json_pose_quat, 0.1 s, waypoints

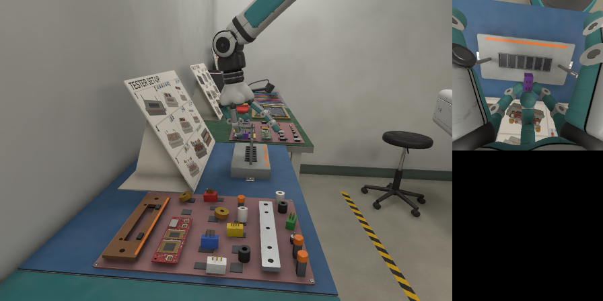R 639 -59 97, -16 -7 -98, 49 86 -14, 87, tips 0 -119 127, 110 -36 130, 9 12 147, 13 -17 93, -14 -5 147. Camera 358 720 322, 37 -87 -32, -92 -40 2
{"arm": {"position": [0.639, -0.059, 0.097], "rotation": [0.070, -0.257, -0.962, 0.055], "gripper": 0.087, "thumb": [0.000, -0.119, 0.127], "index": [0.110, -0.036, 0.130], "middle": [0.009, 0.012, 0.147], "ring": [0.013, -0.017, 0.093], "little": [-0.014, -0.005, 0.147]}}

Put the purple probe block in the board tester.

{"arm": {"position": [0.635, -0.122, 0.078], "rotation": [0.067, -0.247, -0.965, 0.058], "gripper": 0.072, "index": [0.111, -0.036, 0.129], "middle": [0.003, 0.007, 0.144], "little": [-0.007, -0.001, 0.143]}}
